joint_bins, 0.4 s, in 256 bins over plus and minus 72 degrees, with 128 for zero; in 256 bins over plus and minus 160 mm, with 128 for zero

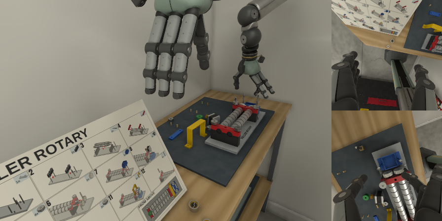R joints 89 61 -117 115 -73 -17 -14, 405 -369 152, -2 -17 -99, -92 38 -5, 79, tips 0 -55 145, 23 102 130, 0 42 146, -23 101 130. L joints 135 53 -124 133 -75 21 -106, 401 256 389, 0 -1 -100, 0 -100 1, 126, tips 0 76 145, 23 -74 147, 0 -74 147, -23 -74 147. Torso joints 935. Base. Camera 258 549 473, 50 -76 -43, -85 -52 -6

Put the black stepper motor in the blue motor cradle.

126 124 134 125 130 133 182 115 128 137 128 128 128 128 128 124 128 128 128 128 129 128 128 128 128 129 128 255 128 128 128 128 128 128 128 128 128 128 128 128 126 128 128 128
